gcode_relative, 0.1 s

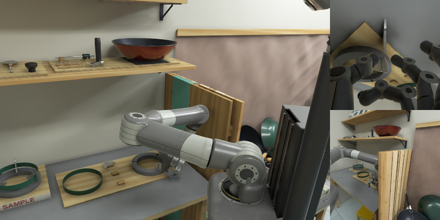R 328 -370 101, 36 3 -93, 7 100 6, 21, tips 0 -23 176, 30 71 178, 0 21 178, -30 -25 119. Base. Camera 216 776 809, 14 -93 -35, -99 -16 4

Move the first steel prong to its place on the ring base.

G91 G1 X0.1 Y0.8 Z-4.3 A0.2 B-0.2 C0.0 S19.9
